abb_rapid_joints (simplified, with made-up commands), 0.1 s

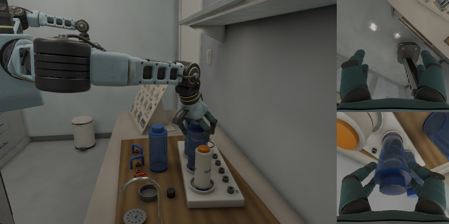R joints 63 96 -71 99 94 -58 -96, 463 -507 183, 40 7 -91, -15 99 0, 65, tips 19 -41 130, 19 41 131, -19 40 131, -19 -40 131. L joints -23 130 27 103 -55 81 -63, 448 319 325, 0 0 -100, 0 -100 0, 112, tips 19 66 131, 19 -66 131, -19 -66 131, -19 66 131. Torso joints 750. Base. Camera -50 -930 470, 63 71 -32, 74 -67 0
T_ROB_R: MoveAbsJ [63.1,96.3,-71.0,99.5,94.3,-58.1,-96.3], v10, fine, tool0;
T_ROB_R: g_MoveTo 65.1;
T_ROB_R: Set_thumb [19.0,-40.6,130.3];
T_ROB_R: Set_index [18.6,40.7,130.7];
T_ROB_R: Set_middle [-18.6,39.9,130.7];
T_ROB_R: Set_ring [-18.6,-40.4,130.8];
T_ROB_L: MoveAbsJ [-23.1,129.9,26.9,102.8,-54.8,80.7,-62.6], v10, fine, tool0;
T_ROB_L: g_MoveTo 111.7;
T_ROB_L: Set_thumb [18.6,66.1,131.0];
T_ROB_L: Set_index [18.6,-66.1,131.0];
T_ROB_L: Set_middle [-18.6,-66.1,131.0];
T_ROB_L: Set_ring [-18.6,66.1,131.0];
Set_torso [749.5];
Set_base [0.0,0.0,0.0];

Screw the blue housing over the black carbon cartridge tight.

T_ROB_R: MoveAbsJ [65.5,97.5,-66.7,100.5,95.1,-66.3,-100.9], v200, fine, tool0;
T_ROB_R: g_MoveTo 59.8;
T_ROB_R: Set_thumb [19.0,-36.1,130.8];
T_ROB_R: Set_index [18.6,35.2,130.7];
T_ROB_R: Set_middle [-18.6,34.4,130.7];
T_ROB_R: Set_ring [-18.6,-35.4,130.8];
T_ROB_L: MoveAbsJ [-23.0,129.9,26.9,102.9,-54.8,80.8,-62.6], v10, fine, tool0;
